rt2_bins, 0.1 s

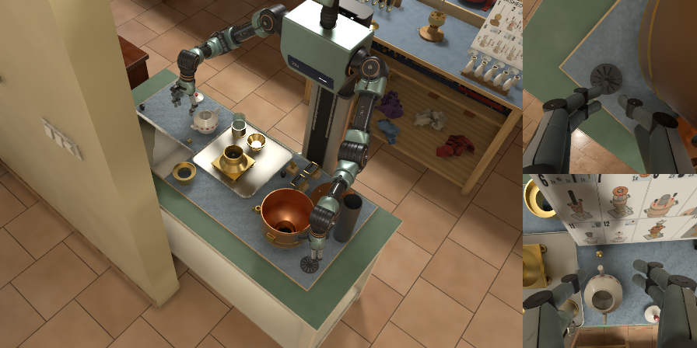R 472 -393 189, 23 0 -97, -1 -100 0, 65, tips 0 -42 145, 12 40 146, -12 40 146. L 620 423 100, 0 0 -100, -71 -71 0, 22, tips 0 20 146, 12 -19 147, -12 -19 146. Base. Camera 1416 773 1664, -48 -37 -80, -65 76 4

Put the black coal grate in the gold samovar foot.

0 128 128 128 128 128 128 124 128 128 128 128 128 128 128 128 128 129 128 122 128 128 128 209 128 128 128 128 128 128 128 128 128 128 128 128
